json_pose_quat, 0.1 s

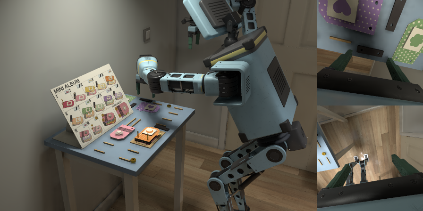R 439 -305 286, 0 0 -100, 0 -100 0, 110. L 605 22 44, 1 -1 -100, 100 1 1, 92. Base. Camera -253 1552 813, 41 -80 -44, -89 -45 0
{"right": {"position": [0.439, -0.305, 0.286], "rotation": [0.000, 1.000, 0.000, 0.000], "gripper": 0.110}, "left": {"position": [0.605, 0.022, 0.044], "rotation": [0.009, 0.702, 0.712, 0.001], "gripper": 0.092}, "base": [0.000, 0.000, 0.000]}

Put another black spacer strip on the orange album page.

{"left": {"position": [0.605, 0.025, 0.029], "rotation": [0.001, 0.704, 0.710, -0.001]}}
